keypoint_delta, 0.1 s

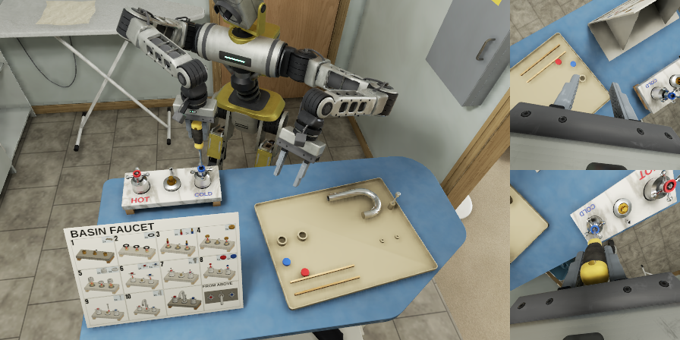R -131 757 768, 0 100 -1, -99 0 15, 31. L 121 744 608, -28 88 -39, -81 0 58, 50. Base. Camera 1040, 4 76 64, 100 -5 0

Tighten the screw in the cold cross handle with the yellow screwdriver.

R501505498483500486517500519 L500500499500500501500501501 B500500500
